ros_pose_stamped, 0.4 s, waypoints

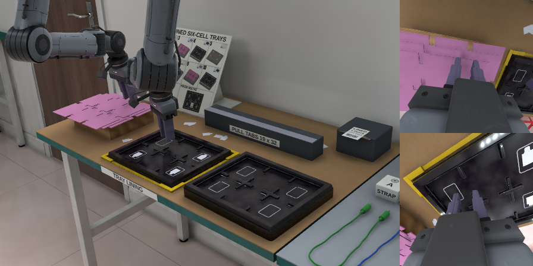R 215 54 43, 6 -1 -100, -29 -96 0, 27. L 268 299 101, 20 0 -98, 0 -100 0, 24. Base. Camera -727 -1087 732, 62 66 -42, 70 -71 -7
right_pose: {position: {x: 0.2154, y: 0.0539, z: 0.0433}, orientation: {x: 0.989, y: -0.147, z: 0.029, w: 0.003}}
right_gripper: {position: 0.0274}
left_pose: {position: {x: 0.2679, y: 0.2986, z: 0.1006}, orientation: {x: -0.995, y: 0.001, z: -0.103, w: 0.001}}
left_gripper: {position: 0.0242}
base: {forward: 0.0000, left: 0.0000, turn_left: 0.000}

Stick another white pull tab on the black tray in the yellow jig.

right_pose: {position: {x: 0.3450, y: 0.0145, z: 0.0405}, orientation: {x: 0.944, y: -0.323, z: 0.060, w: 0.020}}
left_pose: {position: {x: 0.2681, y: 0.2987, z: 0.1006}, orientation: {x: -0.995, y: 0.001, z: -0.103, w: 0.001}}
